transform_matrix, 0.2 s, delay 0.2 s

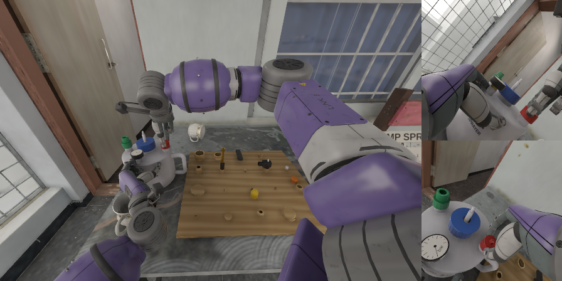R 605 -286 174, 0 1 -100, 79 -61 -1, 25, tips 15 28 124, 24 67 125, 6 67 124, -10 40 61. L 593 -202 132, 60 -79 -12, -79 -57 -21, 41, tips 18 -9 124, 15 -86 125, 6 -44 74, -10 -40 66. Base. Head -48 31. Camera 182 -67 443, 58 -64 -51, -74 -67 0
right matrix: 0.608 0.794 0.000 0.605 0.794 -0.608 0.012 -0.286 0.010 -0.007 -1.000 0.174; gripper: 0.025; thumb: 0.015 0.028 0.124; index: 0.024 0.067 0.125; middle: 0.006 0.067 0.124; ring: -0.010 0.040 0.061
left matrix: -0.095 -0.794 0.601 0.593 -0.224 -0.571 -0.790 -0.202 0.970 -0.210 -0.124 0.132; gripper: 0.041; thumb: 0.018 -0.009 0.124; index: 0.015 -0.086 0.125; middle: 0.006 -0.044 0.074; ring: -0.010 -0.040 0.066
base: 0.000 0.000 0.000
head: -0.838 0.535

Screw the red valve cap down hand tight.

right matrix: 0.999 0.040 -0.001 0.606 0.040 -0.999 0.002 -0.286 -0.001 -0.002 -1.000 0.173; gripper: 0.009; thumb: 0.017 0.043 0.120; index: 0.023 0.060 0.123; middle: 0.006 0.059 0.123; ring: -0.010 0.041 0.058
left matrix: -0.084 -0.793 0.603 0.594 -0.222 -0.575 -0.787 -0.201 0.971 -0.200 -0.128 0.129; gripper: 0.038; thumb: 0.018 -0.011 0.125; index: 0.012 -0.083 0.125
head: -0.836 0.535
